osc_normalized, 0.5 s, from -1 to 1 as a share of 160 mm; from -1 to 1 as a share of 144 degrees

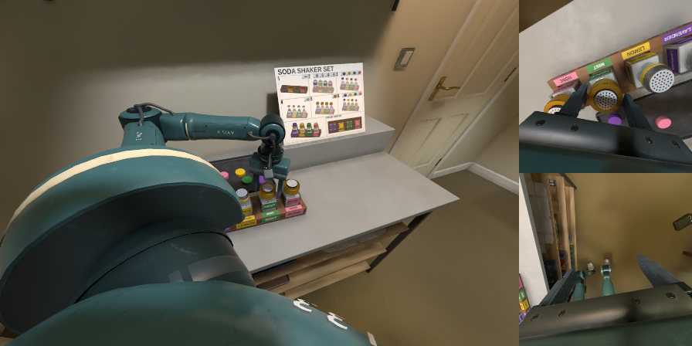R 516 -220 280, 0 0 -100, 0 -100 0, 110. L 335 370 113, -2 1 -100, -57 82 2, 64. Base. Head 54 40. Camera 80 69 513, 45 62 -64, 81 -59 0

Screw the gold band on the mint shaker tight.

[0.000, 0.000, 0.000, 0.000, 0.000, 0.000, -1.00, 0.000, 0.000, 0.000, 0.005, -0.005, 0.211, 0.27, 0.000, 0.000, 0.000, 0.000, 0.000]
